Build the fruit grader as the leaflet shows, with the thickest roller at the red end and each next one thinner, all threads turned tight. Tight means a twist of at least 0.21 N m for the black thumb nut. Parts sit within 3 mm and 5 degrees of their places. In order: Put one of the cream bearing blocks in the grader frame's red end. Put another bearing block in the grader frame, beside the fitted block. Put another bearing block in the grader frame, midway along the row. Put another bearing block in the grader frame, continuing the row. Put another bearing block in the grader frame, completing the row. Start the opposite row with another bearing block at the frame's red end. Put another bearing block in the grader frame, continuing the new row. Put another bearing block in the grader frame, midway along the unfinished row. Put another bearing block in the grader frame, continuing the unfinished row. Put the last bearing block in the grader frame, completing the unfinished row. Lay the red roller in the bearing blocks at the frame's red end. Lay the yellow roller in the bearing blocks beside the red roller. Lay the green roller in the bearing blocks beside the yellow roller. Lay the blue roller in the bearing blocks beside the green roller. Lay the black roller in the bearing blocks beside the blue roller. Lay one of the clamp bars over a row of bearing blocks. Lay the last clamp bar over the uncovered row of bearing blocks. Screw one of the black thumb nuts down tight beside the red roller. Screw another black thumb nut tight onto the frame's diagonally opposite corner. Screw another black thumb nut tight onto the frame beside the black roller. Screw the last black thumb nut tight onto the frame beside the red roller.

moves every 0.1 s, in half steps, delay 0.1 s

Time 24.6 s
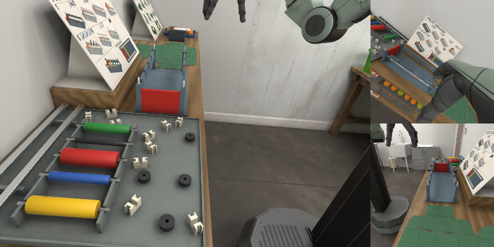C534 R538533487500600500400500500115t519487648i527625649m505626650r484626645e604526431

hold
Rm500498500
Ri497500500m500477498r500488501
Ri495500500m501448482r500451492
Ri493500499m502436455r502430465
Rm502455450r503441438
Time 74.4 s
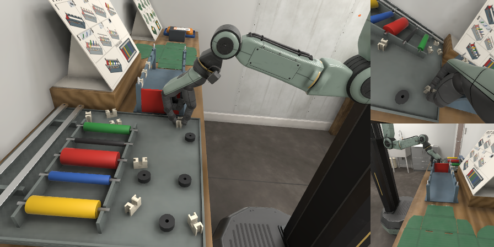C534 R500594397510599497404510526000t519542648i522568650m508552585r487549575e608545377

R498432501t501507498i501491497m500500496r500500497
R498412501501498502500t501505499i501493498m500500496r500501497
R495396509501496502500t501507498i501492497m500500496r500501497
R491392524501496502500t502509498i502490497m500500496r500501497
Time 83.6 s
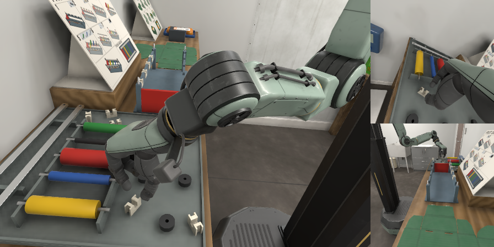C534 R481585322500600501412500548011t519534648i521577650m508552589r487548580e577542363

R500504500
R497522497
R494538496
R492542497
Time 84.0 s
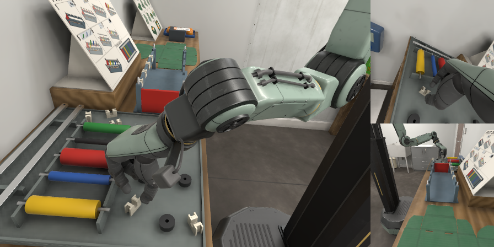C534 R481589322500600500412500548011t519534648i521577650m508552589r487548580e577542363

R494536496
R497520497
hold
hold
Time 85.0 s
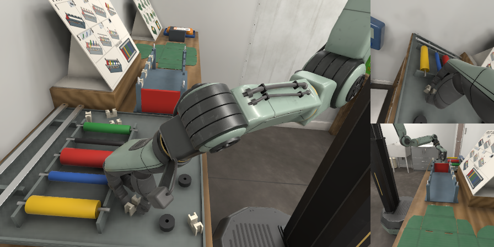C534 R479595321500600500412500548006t519537648i521572650m508552589r487548580e577541362

Rt500504500i501494500
Ri500497499
Rt501508498i501493497m500500498r500500498
Rt502513496i502489495m500500496r500500496
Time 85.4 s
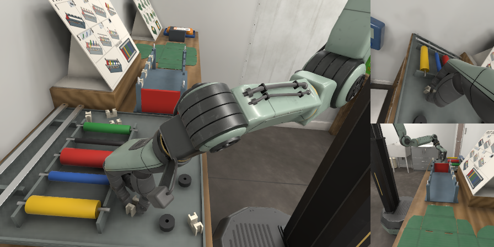C534 R479595321500600500412500548002t519539649i522568651m508552589r487548580e577541362

Rt501513496i502488496
R500496500t501513496i502487496m500500496r500500496
R500476500m500500496r500500497
R502452504500498500500m500500496r500500497
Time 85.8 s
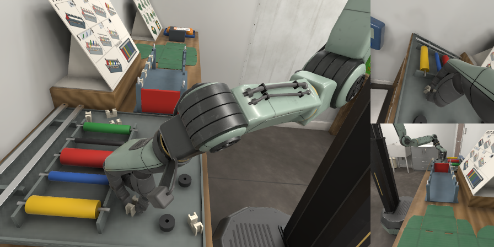C534 R479595321500600500412500548000t519541648i522568650m508552585r487548575e577541362

R507430521t502512496m500500496r500501497
R516422543500496500500
R527440578500494500500m500500496r500501497
R538464608500494500500
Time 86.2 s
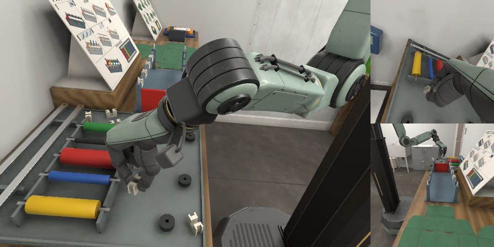C534 R481581326499600500411500546000t519541648i522568650m508553580r487549572e579542365

R538480623500494500500m500501497r500501497
R532488624503494501500
R519492620503494501500
R507492617503494501500m500501499r500502499
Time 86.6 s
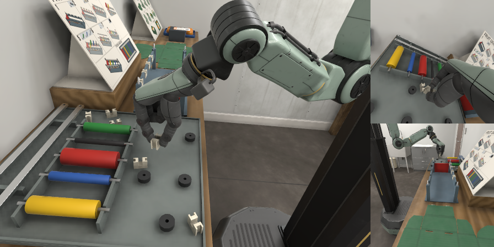C534 R489575351499600500409499542001t519541648i522568650m508553576r487550568e593545376

R494492612503492501500
R486492609501492502500
R485492607501494502500
R484492605503494501500
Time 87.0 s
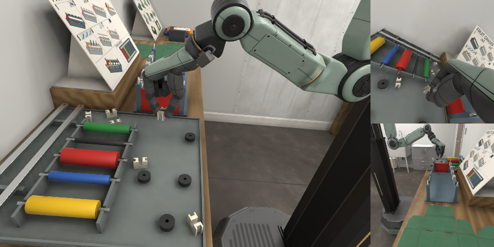C534 R488573376498600500407499536001t519541648i522568650m508554576r487552567e599545379

R483492606503492501500
R482492610503492501500
R481492613503492501500
R482490619503492501500
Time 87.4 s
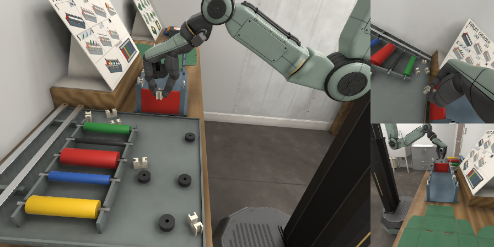C534 R485571400498600500405498530001t519541648i522568650m508554576r487552567e595545380

R480490624501492502500
R481490626501492502500
R481490626503492501500
R481490626503492501500
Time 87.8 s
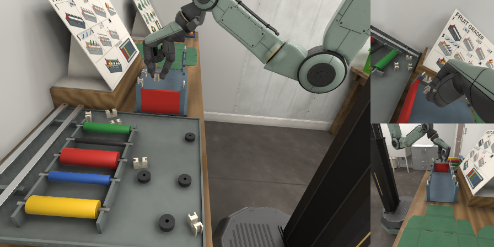C534 R480569427497600499403497523001t519541648i522568650m508554576r487552567e583544388

R481490626503492501500
R481490626502492504500t503512497
R479488627502492504500
R481488626503494501500
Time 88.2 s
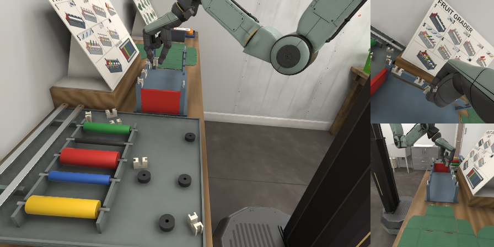C534 R476567456496600500401496516001t519541648i522568650m508554576r487552567e571539403

R482488624503494501500
R481490617503494501500
R481490613503496501500
R483494601501496502500
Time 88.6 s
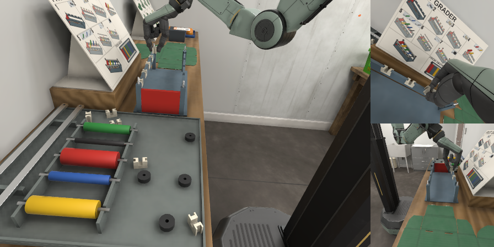C534 R472565483495600500401495511001t520541649i522567650m508554576r487552567e561528422

R486500589
R488510573503498501500
R492526547
R494530522
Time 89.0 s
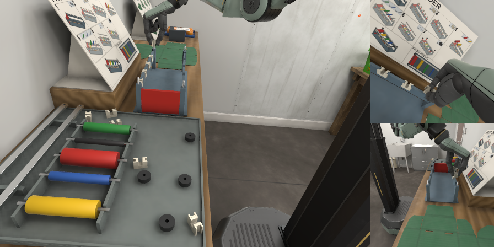C534 R469565504495600499400495508001t520541649i522567650m508554576r487552567e554514438

R498518505
hold
hold
hold
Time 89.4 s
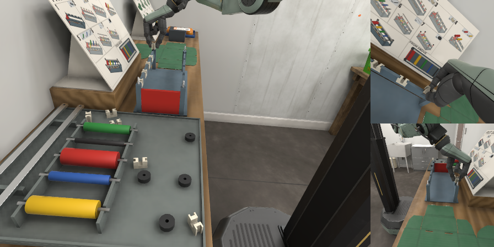C534 R468569507495600500400495508001t520541649i522567650m508554576r487552567e553511441

hold
hold
R497500499
R497500499
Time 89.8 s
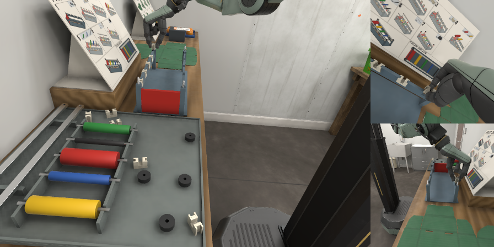C534 R468569507495600501400494508001t520541649i522567650m508554576r487552567e553511440

hold
hold
R498502501
R496502502499500498500
R494504501
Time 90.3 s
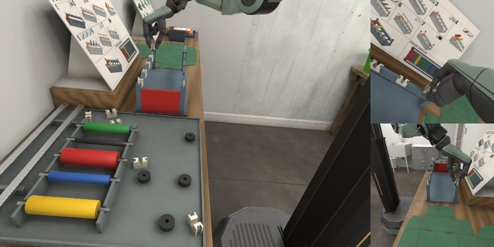C534 R468570507495600500400495508001t520541649i522567650m508554576r487552567e553511441

R496508500
R499510498
R500508500
R500512500
